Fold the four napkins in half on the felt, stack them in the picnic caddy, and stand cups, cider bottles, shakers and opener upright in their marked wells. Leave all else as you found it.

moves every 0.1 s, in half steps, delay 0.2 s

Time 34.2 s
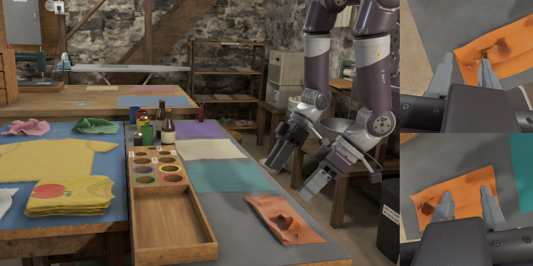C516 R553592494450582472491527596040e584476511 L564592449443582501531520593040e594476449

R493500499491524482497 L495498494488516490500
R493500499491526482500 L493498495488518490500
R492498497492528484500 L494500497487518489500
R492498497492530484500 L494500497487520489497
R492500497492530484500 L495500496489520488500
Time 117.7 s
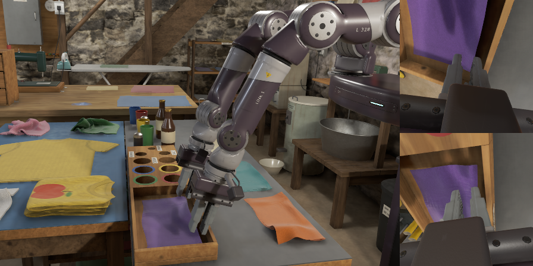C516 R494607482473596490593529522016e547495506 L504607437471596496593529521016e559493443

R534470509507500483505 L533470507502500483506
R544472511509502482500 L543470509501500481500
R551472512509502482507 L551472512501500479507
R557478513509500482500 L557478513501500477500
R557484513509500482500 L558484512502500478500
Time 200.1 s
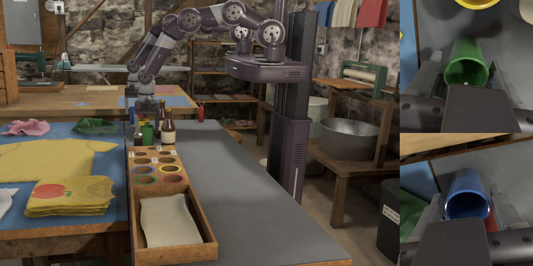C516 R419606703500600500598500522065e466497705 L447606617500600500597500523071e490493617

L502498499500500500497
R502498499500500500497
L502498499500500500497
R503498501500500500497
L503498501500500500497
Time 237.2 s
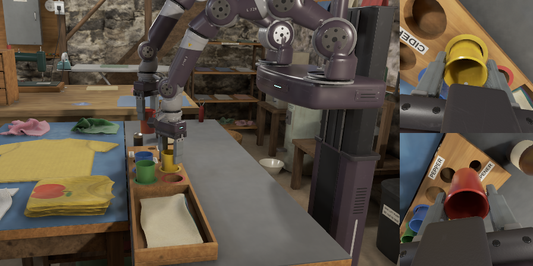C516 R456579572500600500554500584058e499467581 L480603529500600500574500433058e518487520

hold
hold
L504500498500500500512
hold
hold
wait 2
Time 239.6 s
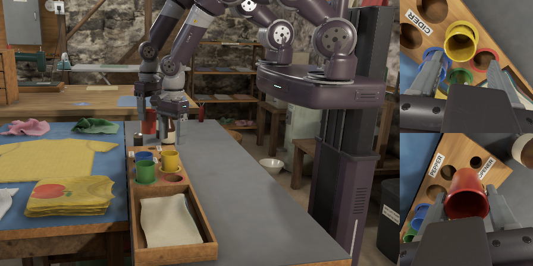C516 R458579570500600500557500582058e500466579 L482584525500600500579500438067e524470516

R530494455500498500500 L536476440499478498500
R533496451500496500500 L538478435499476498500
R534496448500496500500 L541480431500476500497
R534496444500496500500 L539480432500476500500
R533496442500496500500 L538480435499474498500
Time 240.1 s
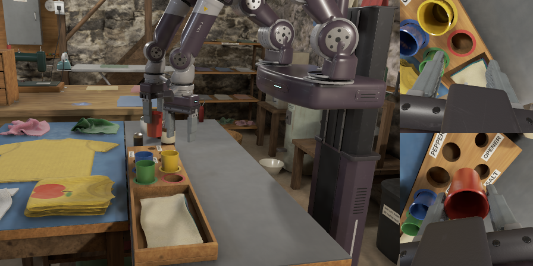C516 R465578558500600500556500583058e504464571 L491578509500600500589501454061e529461506

R529498444500496500500 L534480439499474498500
R528498445 L529480444497476499497
R528498438497496499500 L529482447497478499500
R530498428497494499500 L529482447499478498497
R530500423500494500500 L527482448500478500500
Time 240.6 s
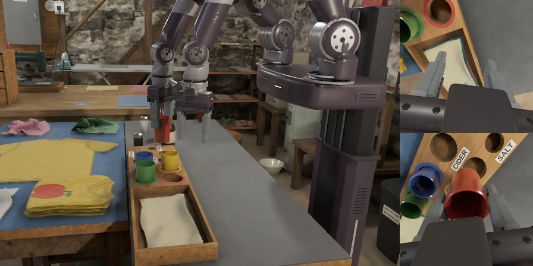C516 R473578542500600501553500585058e509464560 L500573492500600500597500476058e535454496

R531500421500496500500 L525482449498478501497
R528498424498496501500 L525484453499478498500
R525500431 L522486457499478498500
R521502441 L521488462497480499500
R518500452 L520490465498484501497
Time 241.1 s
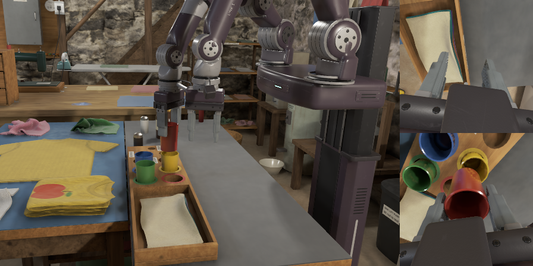C516 R481578521500600501549500587058e515468548 L507568478500600501600500498052e541450488

R514500466497504499500 L518492470500486500500
R510502477499506498500 L517494477499486498500
R505504488500506500500 L515496481499488498500
R503508496498504501500 L512498485500490500500
R501520502 L511498487498492501500
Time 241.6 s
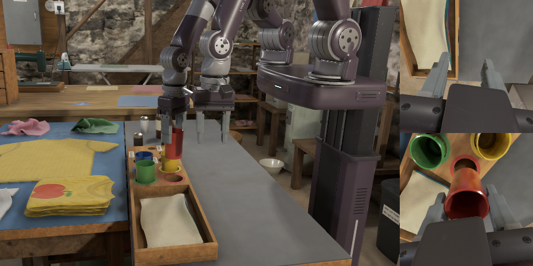C516 R484579509500600501551499586058e518471543 L512567469500600500599500513049e544449483

R502532504 L512498489498494501500
R502540504 L511498492500494500500
R502544504 L510498493500494500500
R502544504 L508498494500494500500
R501542502 L507498496
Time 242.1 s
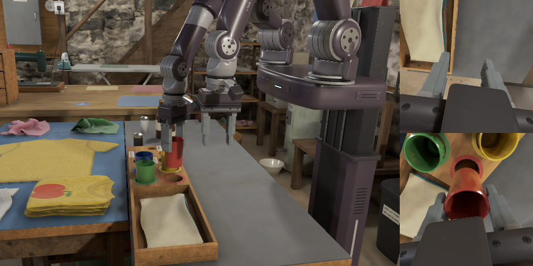C516 R484587509500600500552500585058e516478541 L515567466500600500598500520049e546449481

R501526502 L506496499499498498500
L503496501
L501498502
hold
hold
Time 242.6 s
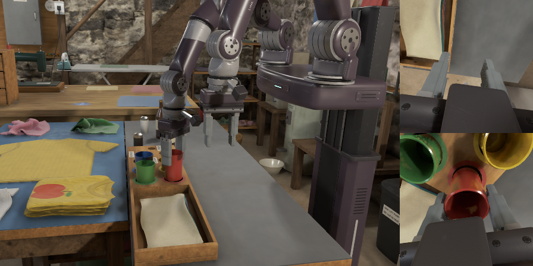C516 R484595509500600500552500585058e515483540 L516567464500600500597499522049e546449480

R504498503500502500500
L500498504
R501498502
hold
L502498504
hold
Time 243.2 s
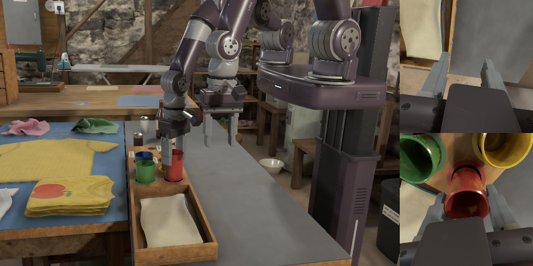C516 R485595509500600500553500585058e515483540 L516567465501600500597499522049e546449481

hold
R502500504
R503502505
hold
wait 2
R501498502
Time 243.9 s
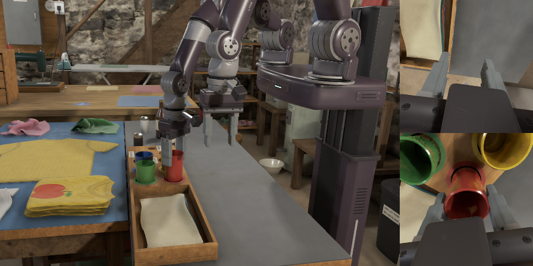C516 R485596510500600500553500585058e515483540 L516567465501600500597499522049e546449481

hold
R501502502
R501506502
R502508504
R502508504
hold
R501500502
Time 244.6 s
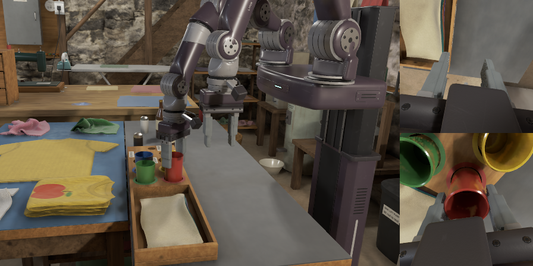C516 R485598510500600500553500585058e514485540 L516567465500600500597499522049e546449481

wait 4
R502498504
hold
R500496504
hold
hold
hold
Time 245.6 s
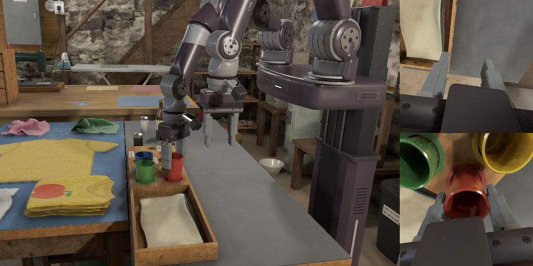C516 R484598510500600500553500585058e514485540 L516567465501600500597499522049e546449481

R503506501
R503512501
R501514502
R502514504
R502514504
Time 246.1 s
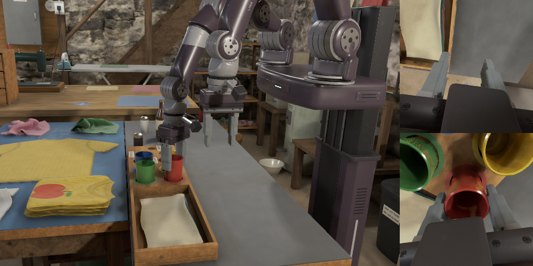C516 R484600510500600500553500585058e514487540 L516567465500600500597499522049e546449481

R501512502
R501506502
hold
hold
R501500502500500500512
hold
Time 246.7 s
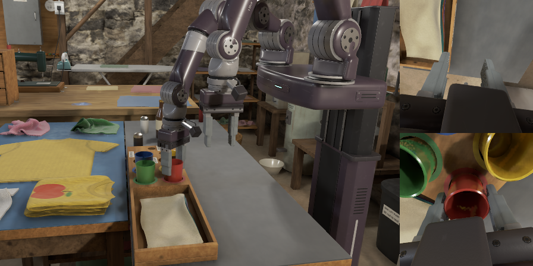C516 R484603510500600500553500585058e513490539 L516567465500600500597499522049e546449481

hold
hold
hold
hold
R502478504
R502458504
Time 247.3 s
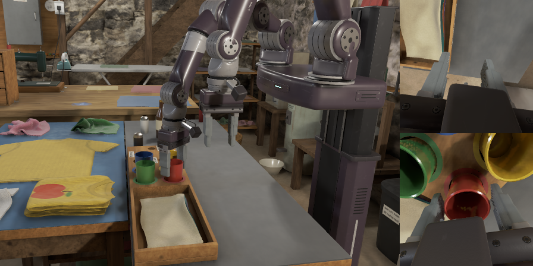C516 R484603510500600500553500585070e513490539 L516567465500600500597499522049e546449481

R501452502
R503452501
R502454504 L502498504498498501500
R501456506500504500497 L500498504
R500456518500512500500 L497498511500496500500
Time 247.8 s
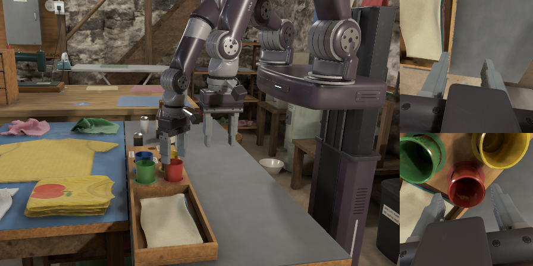C516 R484591510500600500553500585070e515480541 L516567465500600500597500523049e546449481

R498456530500518500497 L492498520500494500500
R495458550500524500500 L485496532
R494460566500528500497 L481496542
R492462576502532499500 L477498551501504502500
R492466579502532499500 L472498555501506502500
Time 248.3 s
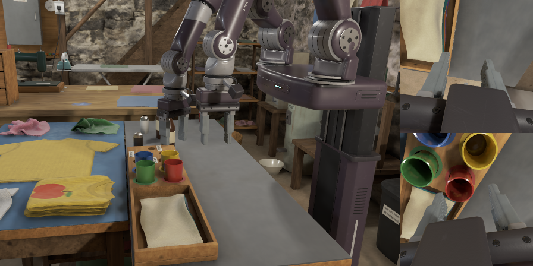C516 R483580520499600499568501573061e516468549 L512567471500600499597500526049e544449485

R492470572500532500500 L472498555
R495472564502530499497 L472498555
R496476556502526499500 L472500555
R495478550500524500497 L472500555
R496482545500522500500 L473498552
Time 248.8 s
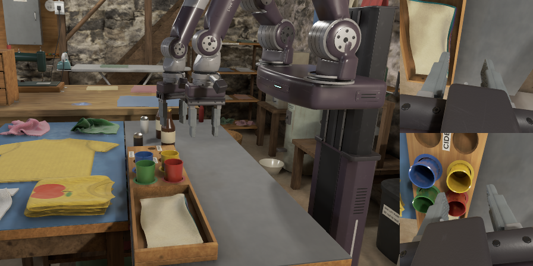C516 R481572539500600500586500551058e515458560 L504567486500600499597500523049e540450493

R496484540502520499497 L473498552
R496484536503518501500 L473498552
R497486533503518501500 L472498551
R500490530500516500500 L475498547
R498492526500514500497 L477498546500502500500
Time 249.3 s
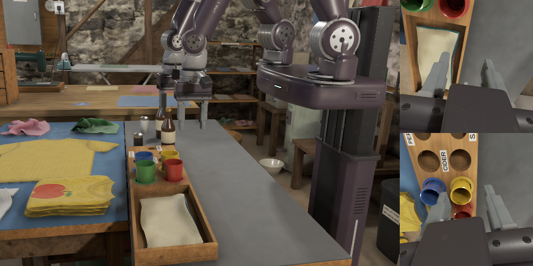C516 R479568549500600500594500533052e515453567 L496567500500600500597500523049e536452502

R499494523500514500500 L478498543
R499494521500512500500 L479500538
R500496513 L490498523
hold
hold
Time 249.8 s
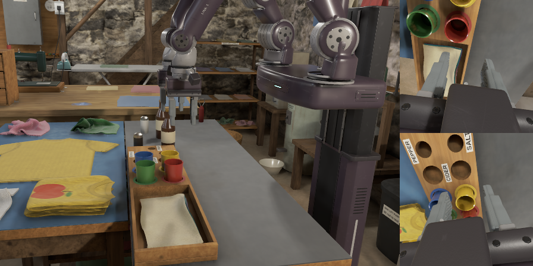C516 R479567555500600500597500523049e515452571 L490567510500600499597500522049e533455507

hold
L502500499
hold
R502500499
hold
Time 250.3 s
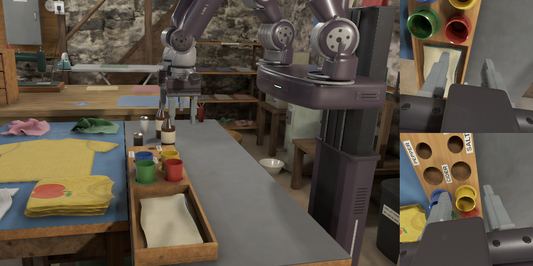C516 R479567555500600500597500523049e515452571 L490567510500600500597500522049e533455507

R504498498
hold
R502498499
hold
B500495500
B500485500
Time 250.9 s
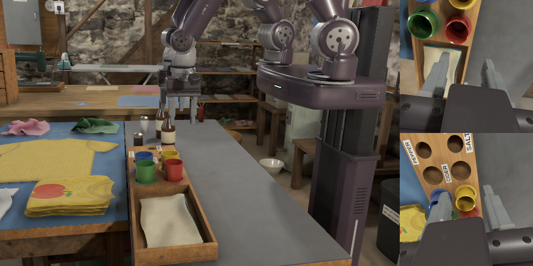C516 R479567555500600500597500523049e515452571 L490567510500600500597500522049e533455507

B499474500
B499465500
B499456500
B499449500
B499442500
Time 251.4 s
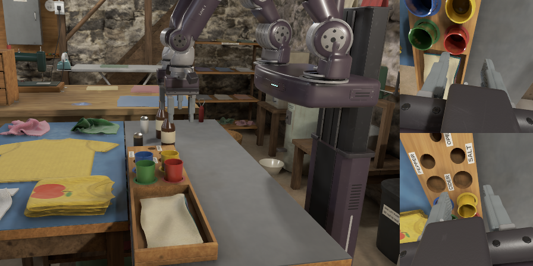C516 R476567567500600500597500523049e512452586 L487567522500600500597500522049e530455523

B499438499
B499436499
B499434500
B499433500
B499436500
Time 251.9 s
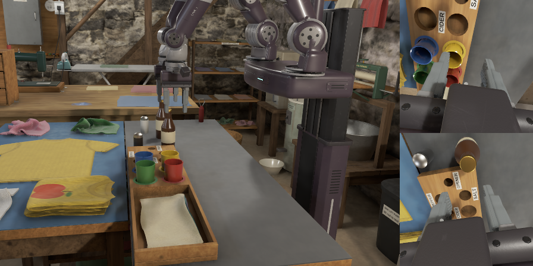C516 R469567600500600500597500523049e505452619 L480567555500600500598500522049e523455556

B499440500
B499445499
L503498496 B499451499
B499459500
B499468500
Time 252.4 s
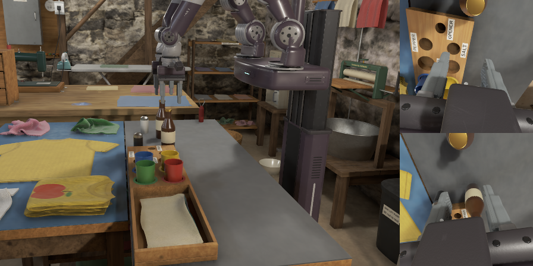C516 R462567633500600500597500523049e498452651 L473567589500600499598500522049e516455588

B499478500
B500489500
hold
hold
hold
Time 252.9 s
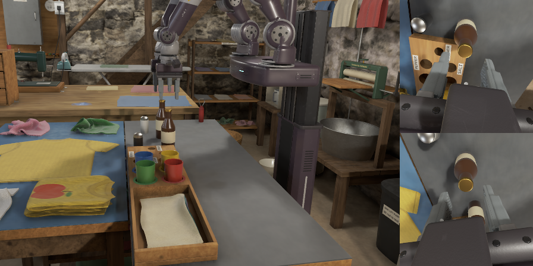C516 R460567646500600500597500523049e496452661 L471567602500600499598500522049e514455598

hold
hold
hold
hold
hold
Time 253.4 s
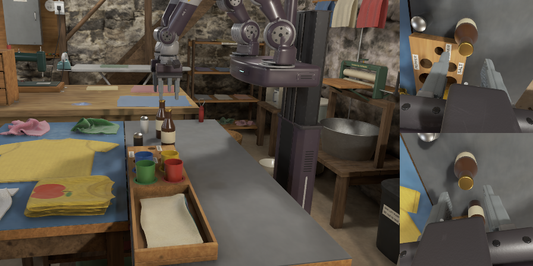C516 R460567645500600500597500523049e496452661 L471567601500600500598500522049e514455598

hold
hold
hold
hold
hold
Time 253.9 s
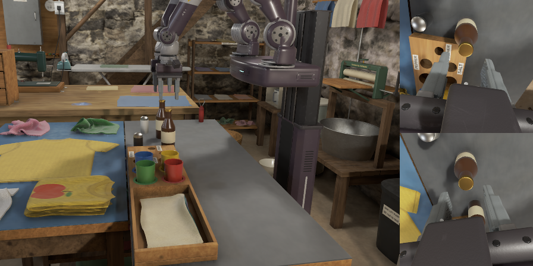C516 R460567645500600500597500523049e496452661 L471567601500600500598500522049e514455598

R502514499 L503514501
R502530499 L501530502
R500534500 L498536501
R501532502 L498532501
R503518501 L503518501501498502500
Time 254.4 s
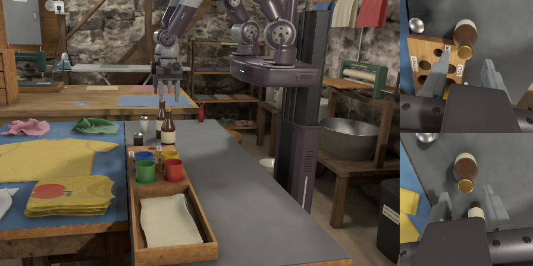C516 R460571645500600500597500523049e494456660 L471571601500600500598500522049e511458598

hold
hold
hold
L500500500
L500500500
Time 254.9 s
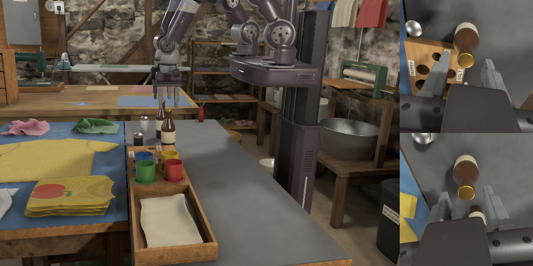C516 R460575645500600500597500523049e493457659 L471575601500600500597500523049e510460598

R501504502 L500504500
R503514501 L503512501
R503522501 L503522501
R502528499 L502528499
R500530500 L500528500
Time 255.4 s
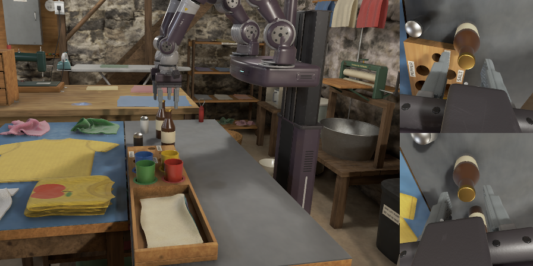C516 R460577645500600500597500523049e491460659 L471577601500600500597500523049e509462598

R503526501 L503526501
R503516501 L503518501
R503506501
hold
hold
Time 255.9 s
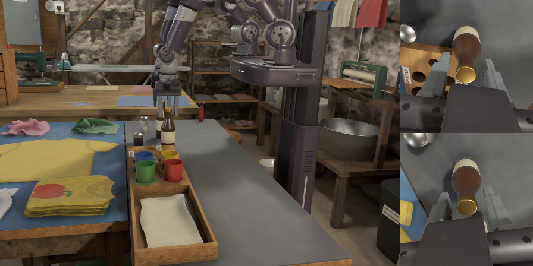C516 R460584645500600500597500523049e489464658 L471584601500600500597500523049e507467598

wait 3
L502498499
hold
L502498499
hold
hold
R503498501500500500493 L502500499500500500493
hold
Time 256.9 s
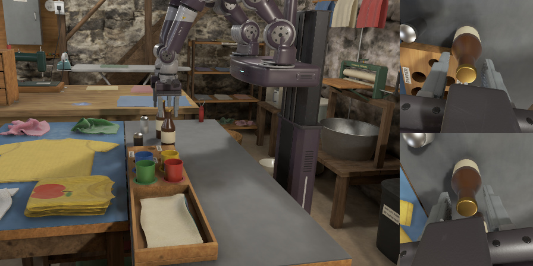C516 R460584645500600500597500523049e489464658 L470584601500600500597500523049e507467598

R502498499500500500493 L503498501500500500493
hold
R503500501500500500493 L503498501500500500493
hold
R503498501500500500493 L502498499500500500493
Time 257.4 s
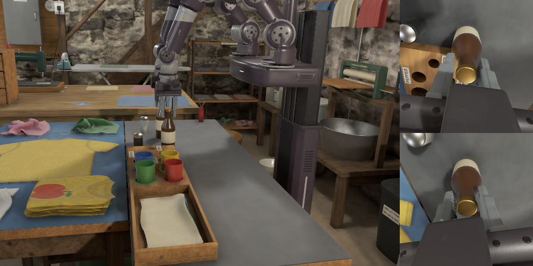C516 R460584645500600500597500523028e489464658 L471584601500600500597500523028e507467598

hold
hold
hold
R502498499501500502493 L503498501500500500493
R502498499501500502504 L503498501500500500504
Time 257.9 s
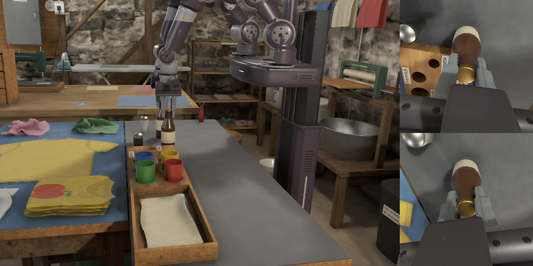C516 R460584645500600500597500523026e489464658 L471584601500600500597500523027e507467598

hold
hold
hold
hold
R502486499 L502488499
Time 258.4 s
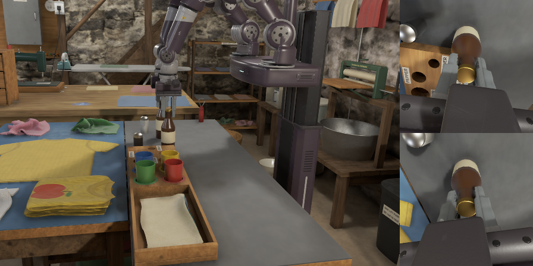C516 R460584645500600500597500523026e489464658 L471584601500600500597500523027e507467598

R502476499 L502478499
R503472501 L500470500
R503468501 L503468501
R500470500 L504470503
R500474500 L507474501
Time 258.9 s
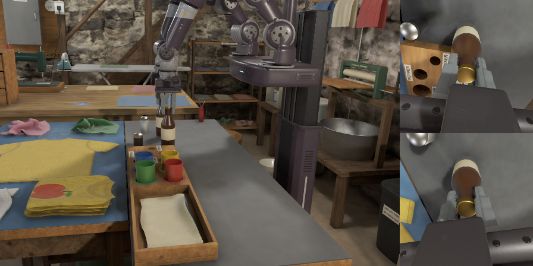C516 R460579645500600500597500523026e491460658 L470579601500600500597500523027e509463598

R496476502 L512476501
R494476501 L519476501
R491476500 L529476503
R490476498 L535478502
R488480499 L539480502
